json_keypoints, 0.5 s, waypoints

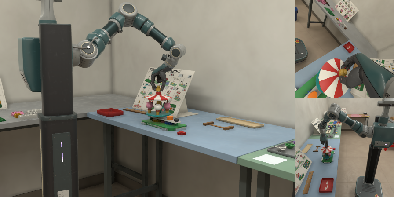R 106 -575 190, 1 -2 -100, 87 49 0, 19, tips 15 30 124, 23 65 125, 6 64 125, -10 40 59, -21 40 54. Base. Camera -1556 308 424, 89 -44 -15, -44 -90 0
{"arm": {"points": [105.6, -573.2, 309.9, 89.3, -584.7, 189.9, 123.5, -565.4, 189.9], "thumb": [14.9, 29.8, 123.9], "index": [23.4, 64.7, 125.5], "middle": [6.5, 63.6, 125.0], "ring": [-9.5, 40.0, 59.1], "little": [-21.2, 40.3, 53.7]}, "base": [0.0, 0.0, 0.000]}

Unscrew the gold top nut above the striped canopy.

{"arm": {"points": [107.1, -573.9, 309.5, 108.7, -587.7, 189.7, 105.9, -563.9, 189.3], "thumb": [16.3, 43.8, 119.9], "index": [22.3, 55.0, 122.6], "middle": [5.5, 55.6, 122.0], "ring": [-10.5, 41.8, 56.4], "little": [-21.2, 41.3, 51.7]}, "base": [-0.1, -0.1, 0.000]}
